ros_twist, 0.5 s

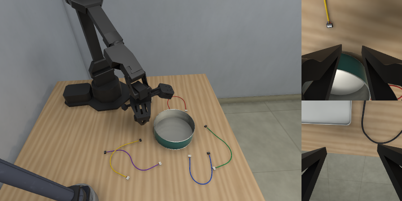R 395 -471 197, -3 -5 -100, -5 100 -5, 66. L 205 238 67, 5 -2 -100, -6 100 -2, 26. Camera 193 -163 564, 8 70 -70, 99 -13 -2

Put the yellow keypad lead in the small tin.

right_twist: {linear: {x: 0.000, y: 0.000, z: 0.000}, angular: {x: 0.00, y: 0.00, z: 0.00}}
right_gripper: {position: 0.066}
left_twist: {linear: {x: -0.020, y: -0.091, z: -0.029}, angular: {x: 0.03, y: 0.10, z: 0.25}}
left_gripper: {position: 0.026}
